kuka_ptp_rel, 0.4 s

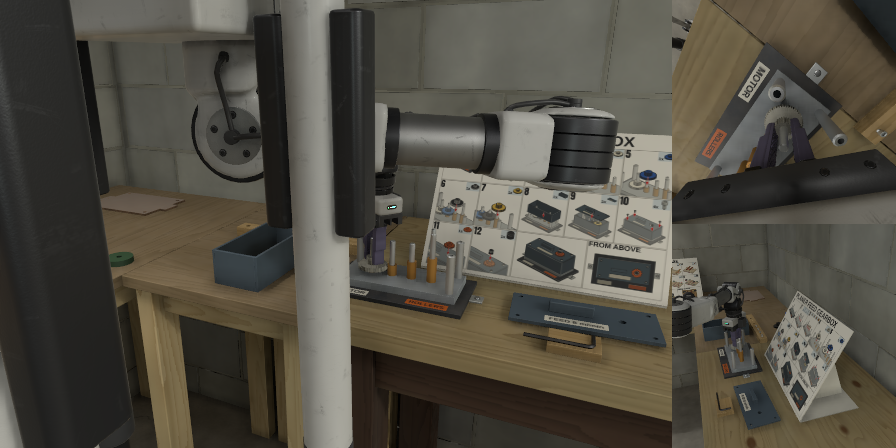R joints 74 87 -97 136 83 -87 102, 570 -30 54, 0 1 -100, 64 77 0, 19. Torso joints 642. Base. Camera -257 -343 399, 86 41 -31, 42 -91 -1

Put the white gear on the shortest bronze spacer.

GRIP(34.5)
